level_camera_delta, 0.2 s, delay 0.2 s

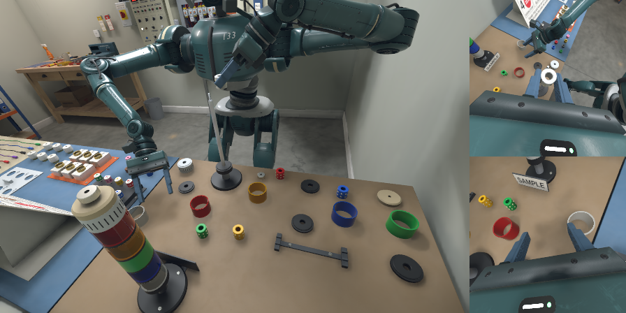R -292 435 434, 22 67 -71, -96 1 -28, 74. L -54 160 537, -74 67 5, 7 0 100, 26. Base. Camera 500, -8 60 80, 99 13 0

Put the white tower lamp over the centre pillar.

R449501468500522500500 L464513502500500500496 B500500500
